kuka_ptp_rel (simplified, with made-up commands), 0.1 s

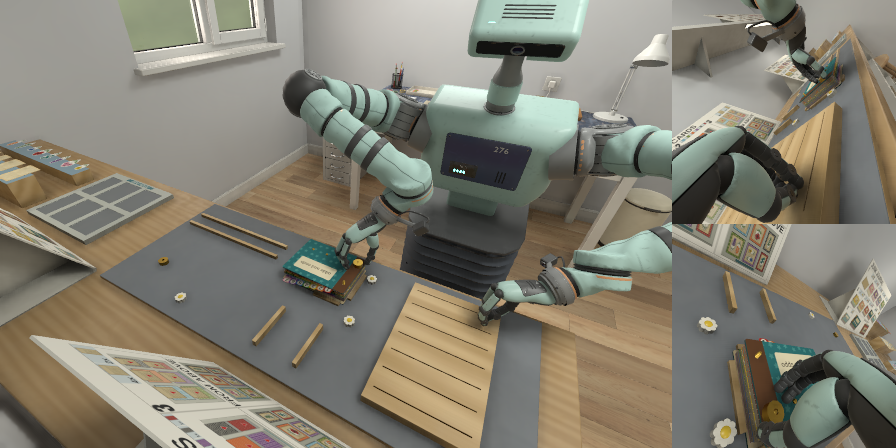R joints 118 56 -102 124 -143 115 -74, 476 -165 874, 0 0 -100, 61 -79 -1, 31, tips 13 20 105, 20 64 105, 6 62 105. L joints -66 143 61 121 140 14 -51, 481 97 857, 24 -34 -91, -51 76 -41, 0, tips 10 -36 101, 19 -39 104, 3 -40 104. Torso joints 149. Base. Camera 957 35 1345, -72 -38 -58, -48 88 2

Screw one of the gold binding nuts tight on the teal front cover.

R: PTP_REL {A1 0.23, A2 1.29, A3 -0.23, A4 1.77, A5 -1.08, A6 -2.15, A7 -1.75}
R: GRIP(30.9)
R: SET_index({index_x 0.3, index_y -2.8, index_z 0.4})
R: SET_middle({middle_x 0.1, middle_y -1.4, middle_z -0.6})
L: PTP_REL {A1 0.07, A2 0.00, A3 -0.07, A4 0.06, A5 0.03, A6 0.06, A7 -0.05}
